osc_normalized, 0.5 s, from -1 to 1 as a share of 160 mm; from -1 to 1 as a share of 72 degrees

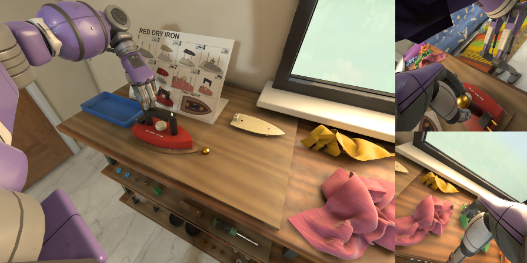R 462 -202 218, 0 0 -100, 100 0 0, 96, tips 15 -12 123, 21 106 124, 4 106 125, -13 107 122. L 419 486 148, 1 -1 -100, 12 99 0, 33, tips 15 -23 124, 24 -71 125, 6 -71 126, -10 -40 66. Base. Head 41 43. Camera 175 54 457, 55 48 -68, 65 -76 0

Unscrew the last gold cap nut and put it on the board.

[0.000, 0.000, 0.000, 0.000, 0.000, 0.000, -1.00, 0.000, 0.000, 0.000, 0.000, 0.000, 0.000, 0.000, 0.000, 0.000, 0.000, 0.000, 0.000, -0.003, -0.005, 0.001, 0.001, 0.001, -0.432, 0.66, 0.002, -0.050, 0.000, 0.000, 0.056, 0.000, 0.000, 0.071, 0.000, 0.000, 0.000, 0.000, 0.000, 0.000, 0.000, 0.000, 0.000]
